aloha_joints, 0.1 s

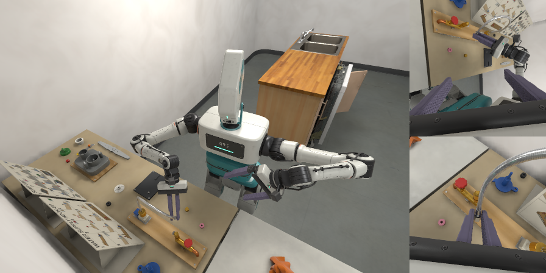R joints 75 45 -70 126 61 -79 47, 486 -91 127, 50 30 -81, 50 -86 0, 17. L joints -21 104 48 124 149 -63 48, 332 143 315, 8 -78 -63, 8 -62 78, 128. Torso joints 347. Base. Camera 825 302 1033, -65 -39 -65, -48 88 -5
[-0.366, 1.822, 0.830, 2.166, 2.609, -1.099, 0.835, 1.00, 1.307, 0.792, -1.221, 2.191, 1.057, -1.375, 0.824, 0.13, 0.347, 0.000, 0.000, 0.000]

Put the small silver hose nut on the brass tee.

[-0.366, 1.823, 0.830, 2.167, 2.608, -1.099, 0.836, 1.00, 1.245, 0.872, -1.187, 2.210, 1.006, -1.163, 0.685, 0.00, 0.347, 0.000, 0.000, 0.000]
